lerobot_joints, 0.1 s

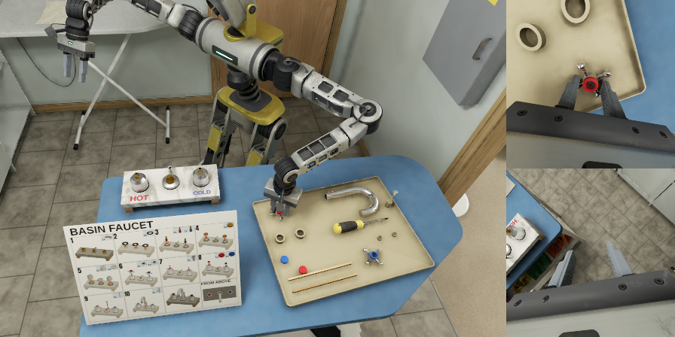R joints 139 64 -124 102 -78 70 20, 498 -318 297, 46 12 -88, 24 -97 0, 52. L joints 84 92 -103 115 -98 73 39, 314 427 31, 0 0 -100, 26 -96 0, 35. Torso joints 432. Base. Camera 922 748 1040, -52 -38 -76, -63 77 5
{"right_j1.pos": 138.8, "right_j2.pos": 64.5, "right_j3.pos": -123.6, "right_j4.pos": 102.3, "right_j5.pos": -78.2, "right_j6.pos": 70.2, "right_j7.pos": 20.4, "right_grip.pos": 47, "left_j1.pos": 83.9, "left_j2.pos": 92.3, "left_j3.pos": -103.4, "left_j4.pos": 115.2, "left_j5.pos": -98.2, "left_j6.pos": 72.5, "left_j7.pos": 39.3, "left_grip.pos": 32, "t1.pos": 432.2, "forward.pos": 0.0, "left.pos": 0.0, "turn_left.pos": 0.0}

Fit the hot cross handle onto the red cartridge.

{"right_j1.pos": 138.8, "right_j2.pos": 64.5, "right_j3.pos": -123.6, "right_j4.pos": 102.3, "right_j5.pos": -78.2, "right_j6.pos": 70.2, "right_j7.pos": 20.4, "right_grip.pos": 47, "left_j1.pos": 83.9, "left_j2.pos": 92.4, "left_j3.pos": -103.3, "left_j4.pos": 115.3, "left_j5.pos": -98.2, "left_j6.pos": 72.7, "left_j7.pos": 39.3, "left_grip.pos": 17, "t1.pos": 432.1, "forward.pos": 0.0, "left.pos": 0.0, "turn_left.pos": 0.0}
